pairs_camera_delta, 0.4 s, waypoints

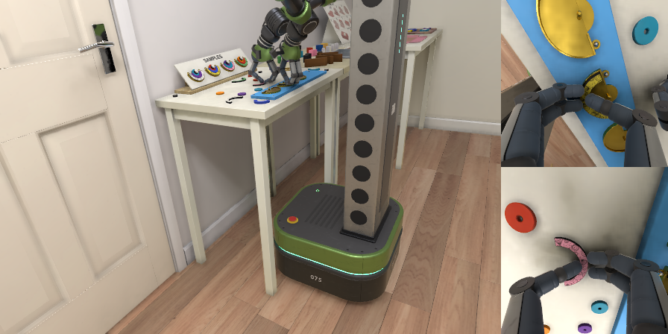R 57 -338 1336, 9 89 44, 89 12 -43, 7, tips 0 -12 129, 12 12 130, -12 12 130. L 140 -305 1216, 1 88 47, -46 -42 78, 1, tips 0 10 129, 12 -9 131, -12 -9 131. Base. Camera 1087, -9 -90 -44

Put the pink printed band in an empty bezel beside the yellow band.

R: position x=+1 y=+1 z=+1 grip=-7 thumb thumb_x=+0 thumb_y=+4 thumb_z=-2 index index_x=+0 index_y=-3 index_z=-1 middle middle_x=+0 middle_y=-3 middle_z=+0 | L: position x=+0 y=+2 z=+1 rotation rx=-2.3 ry=+1.6 rz=-3.0 grip=-1 thumb thumb_x=+0 thumb_y=-9 thumb_z=-6 index index_x=+0 index_y=+9 index_z=-5 middle middle_x=+0 middle_y=+9 middle_z=-5 | base forward=+0 left=+0 turn_left=+0.0
